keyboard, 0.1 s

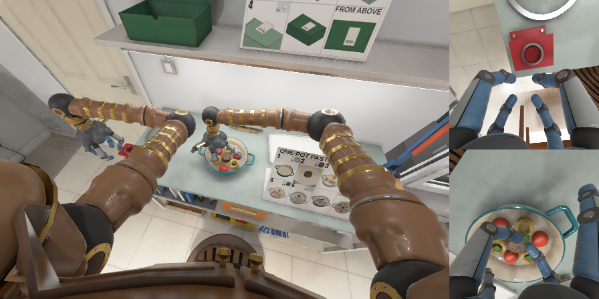R -47 738 498, 3 100 -1, 14 0 99, 13, tips 0 -16 163, 135 0 167, 0 16 163, -134 0 168. L -572 649 458, 0 100 0, 93 0 36, 54, tips 0 37 179, 36 0 179, 0 -36 179, -36 0 179. Base. Camera 819, 0 81 58, 100 0 0

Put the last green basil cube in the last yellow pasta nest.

R> f10 x13
